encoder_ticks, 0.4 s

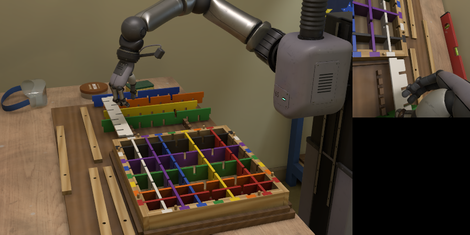R joints 129 40 51 92 -68 -64 7, 525 -151 139, -27 -27 -93, 80 48 -37, 18, tips 12 24 105, 20 55 106, 5 55 105, -8 34 56. Torso joints 759. Base. Camera 753 1100 636, -26 -88 -40, -96 28 0
3516,2502,2627,3092,1274,1316,2131,18,12,24,105,20,55,106,5,55,105,-8,34,56,759,0,0,2048

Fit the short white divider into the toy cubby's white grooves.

3461,2480,2672,3007,1338,1210,1714,19,12,23,105,20,55,106,5,55,106,-8,34,56,759,0,0,2048
